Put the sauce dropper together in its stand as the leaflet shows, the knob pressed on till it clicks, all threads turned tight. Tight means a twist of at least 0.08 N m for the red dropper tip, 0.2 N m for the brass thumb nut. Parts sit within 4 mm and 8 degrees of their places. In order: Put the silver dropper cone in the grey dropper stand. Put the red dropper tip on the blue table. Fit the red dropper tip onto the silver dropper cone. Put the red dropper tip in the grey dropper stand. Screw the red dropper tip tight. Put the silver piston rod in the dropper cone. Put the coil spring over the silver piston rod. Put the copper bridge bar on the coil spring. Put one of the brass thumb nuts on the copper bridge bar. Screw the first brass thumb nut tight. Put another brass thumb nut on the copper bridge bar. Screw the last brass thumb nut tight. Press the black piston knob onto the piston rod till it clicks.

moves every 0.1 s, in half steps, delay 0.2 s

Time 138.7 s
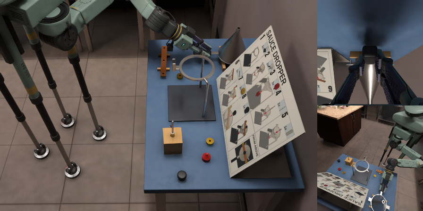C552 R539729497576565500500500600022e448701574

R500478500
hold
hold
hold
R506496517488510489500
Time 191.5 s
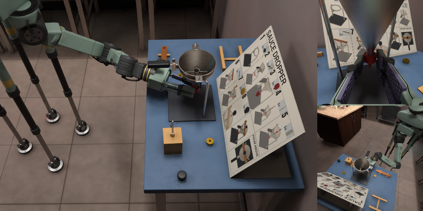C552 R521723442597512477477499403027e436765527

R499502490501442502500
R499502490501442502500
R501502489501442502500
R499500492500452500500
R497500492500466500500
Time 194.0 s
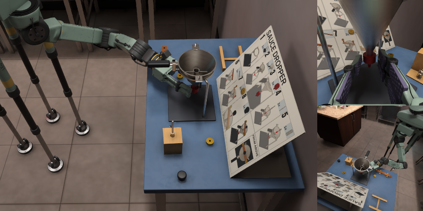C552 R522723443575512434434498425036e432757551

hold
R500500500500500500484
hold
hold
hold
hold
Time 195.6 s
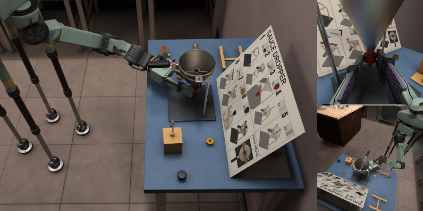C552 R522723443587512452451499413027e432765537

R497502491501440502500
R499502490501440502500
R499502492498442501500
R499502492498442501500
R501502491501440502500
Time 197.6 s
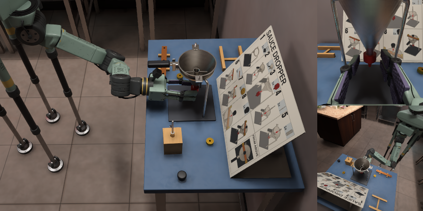C552 R521724441599512488488499401045e436765525

R503498508498562501500
R503498508500550500491
R502500506500536500500
R504500505500520500500
R503500503500508500500
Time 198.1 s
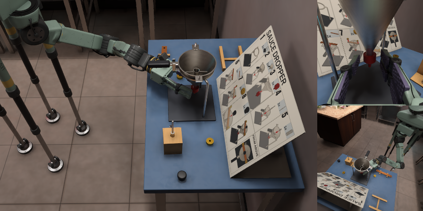C552 R522723443579512439439499421045e432759548

hold
hold
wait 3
R501498497
R501498497500500500484
hold
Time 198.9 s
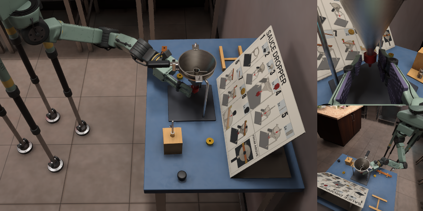C552 R522723443575512434434499425036e432757550

hold
hold
hold
hold
R500500500500500500492
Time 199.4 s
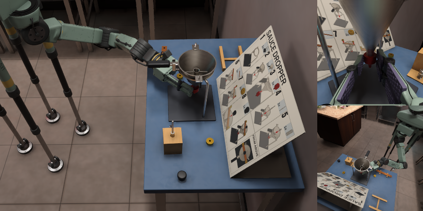C552 R522723443575512434434499425027e432757550

R499500498500494500500
R499500498500484500500
R498500494500470500500
R498500494500456500500
R497502492500446500500
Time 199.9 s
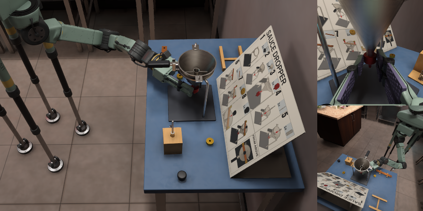C552 R522723443580512441441499420027e432762544

R497502492501442502500
R497502492501440502500
R497502492501442502500
R499502492500440500500
R499502492498442501500
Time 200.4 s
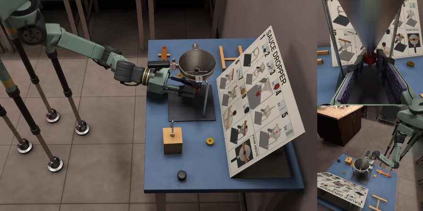C552 R522723441599511488488499401027e438764519

R499502492499442503500
R499502492501444502500
R498500494500458500500
R499500496500472500510
R497500497498488501507
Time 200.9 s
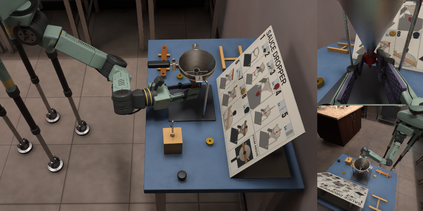C552 R522723440591511540540499408027e444752493

R497500499
hold
R503500501500502500506
R501502502501514502500
R501502504501530502512
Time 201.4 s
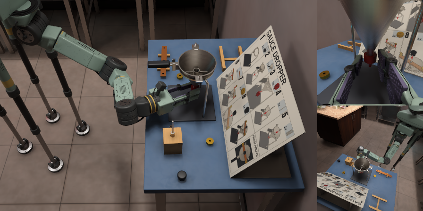C552 R521723439588512547547498412034e444750491

R500500506500550500500
R501500508500566500500
R499502511500574500500
R501500508499574498497e457544627
R501500508499574498500
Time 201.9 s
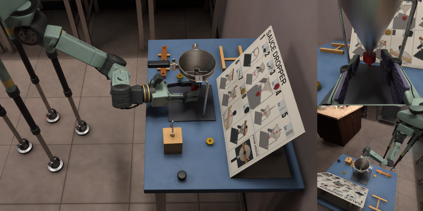C552 R522723441599513508508498400046e439763514

R503498508500570500493
R502498506500566500500
R502498506500558500496
R502500506498542501500
R504500507498528501500e502456561
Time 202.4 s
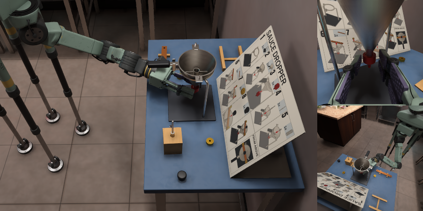C552 R522723442585512448448499415037e432763543

R503500503500514500500e504466537
hold
hold
hold
R500502500500500500484
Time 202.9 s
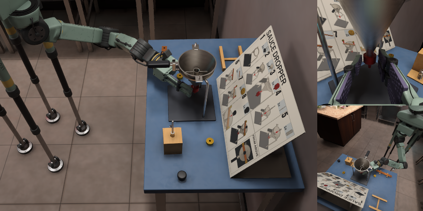C552 R522723443575511434434498425036e432757551

hold
R500500500
hold
hold
hold
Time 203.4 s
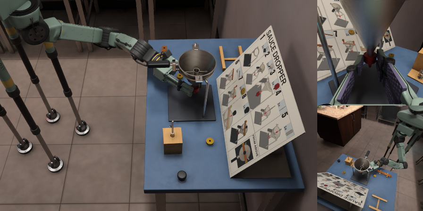C552 R522723443575511435434498425027e432757551

R499500498500498500500
R499500496500492500500
R498500494500478500500
R496500495501460502500
R496500493501448502500
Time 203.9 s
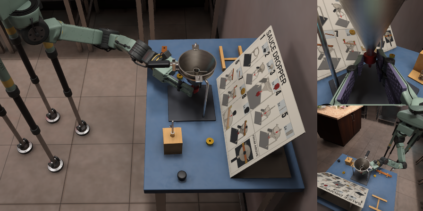C552 R522723443579511440440499420027e432760547

R497500492500442500500
R498500494500440500500
R498500494500438500500
R498500494500440500500
R497500492500440500500
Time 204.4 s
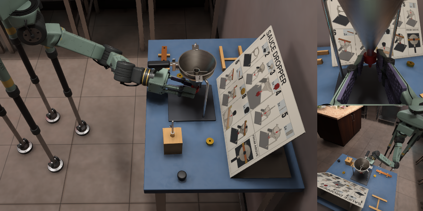C552 R522723441599512487487499401027e437764522

R498500494500440500500
R498500494498440501500
R498498494498450501500
R496498495498466501500
R497498497500480500510
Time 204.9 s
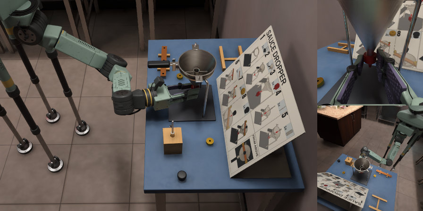C552 R522723439591512539539499408027e444753495

R497498499499492498507
R498498501499498498500
hold
R501502502500506500505
R501502502500520500500
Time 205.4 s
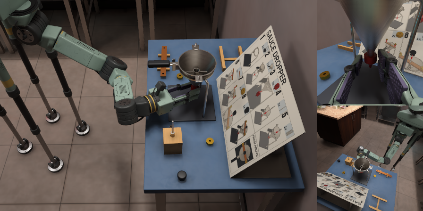C552 R521723439588512547547499412034e444750491

R500502506500538500511
R501500508500558500500
R501500510500572500503
R501500510500576500500
R501500510500574500496
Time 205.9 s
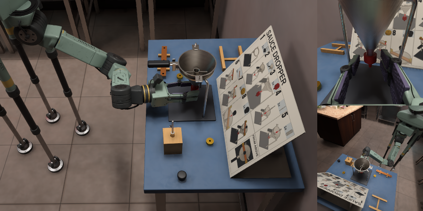C552 R521723440599512508508499400047e440761511

R501498508500572500500e463514620
R503498508498568501492
R503498508498562501500
R502500506500550500496
R503498508499536498500e499454572
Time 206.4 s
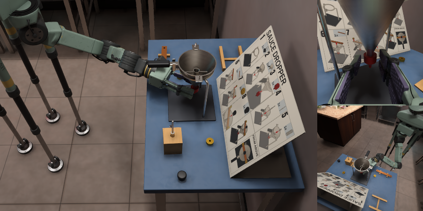C552 R522723442585512448448498415038e432764541

R504500505500522500500e503458552
hold
hold
hold
hold
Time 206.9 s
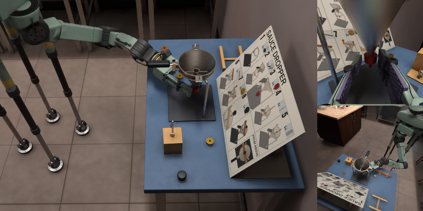C552 R522723443574512434434499425036e432756551

R500500500500500500484
hold
hold
hold
hold
hold
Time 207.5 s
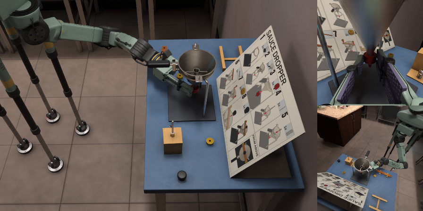C552 R522723443574512434434499425027e432756551

hold
hold
R500500500500496500500
R499500498500490500500
R499500496500478500500
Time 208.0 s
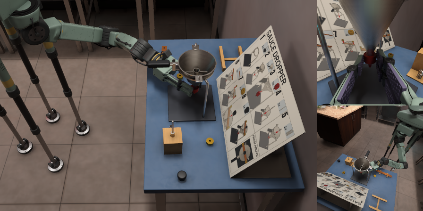C552 R522723443575512435435499424027e432757551

R498500494500462500500
R496500493500448500500
R496500493500442500500
R497502492500440500500
R497502492501440502500
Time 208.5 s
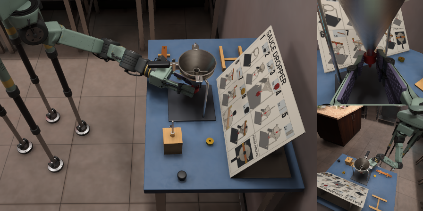C552 R522723442594511466466499406027e434765532

R497502492501440502500
R499502492500440500500
R499502492500440500500
R499502492499438503500
R500502494499444503500
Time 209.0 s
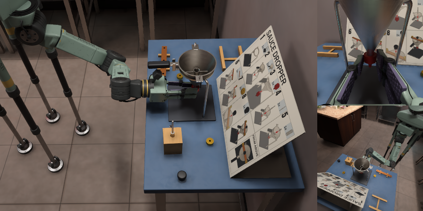C552 R521723440598511518518499402027e442758507

R497500497498460501500
R497500499498478501500
R498500501498490501500
R498500501498496501504
hold
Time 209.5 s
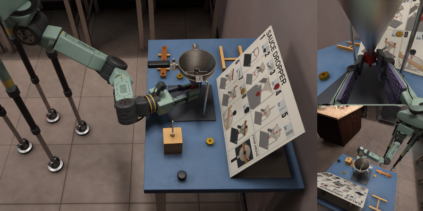C552 R522723439588512546547499412026e445750491

hold
hold
hold
R500500500499500498510
hold
R500500500
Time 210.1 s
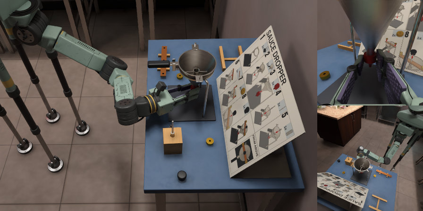C552 R521723439588512547547499412030e445750491

hold
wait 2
R473500484e487514481
R445498468e472530461
R425494454499504504500e460538444
R424486446499508509500e455534435
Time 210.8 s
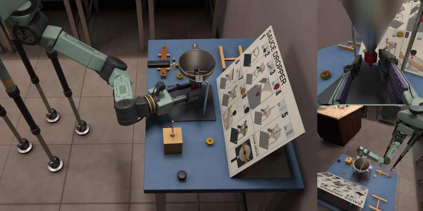C552 R518723437588512546547498412036e442753487

R437468435497524522500e458516428
R453448423496538537497e466490419
R463432416495548546500e473462410
R466430412492552549500e490434417
R470432413492552549500e501414428
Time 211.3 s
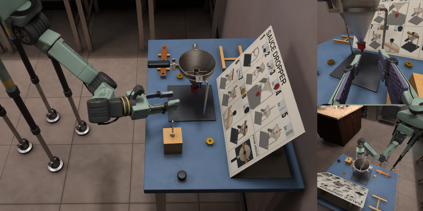C552 R501714420591532527527504404033e432754467

R473440416493548547497e492408427
R487474424495534540500e481430439
R500508439495516529500
R507514466497506516500
R505506490
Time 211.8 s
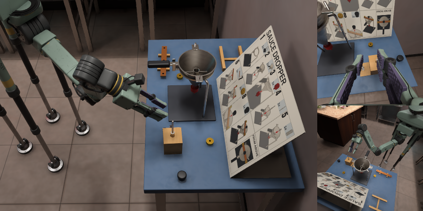C552 R495702398573568491486501401030e429734450

hold
hold
hold
R500500500
R510508499
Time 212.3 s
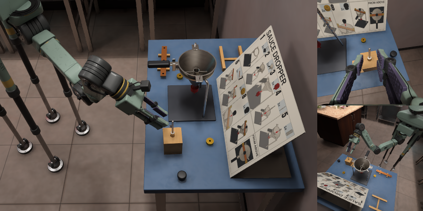C552 R495703395570571489485499401030e429733450

R527526497501500497500
R535538498
R531534498
R525524498
R522522497
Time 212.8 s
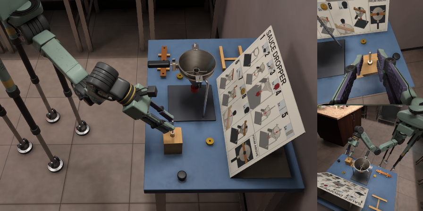C552 R501709395570570489485500401030e429736452

R516518499
R508508499
hold
hold
R500500500500500500470
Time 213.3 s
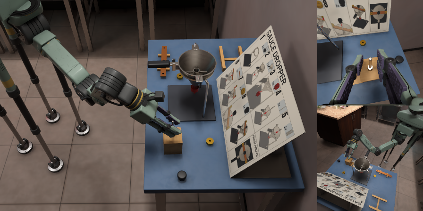C552 R505713394571570489485500401030e430737453

hold
hold
hold
hold
hold
hold
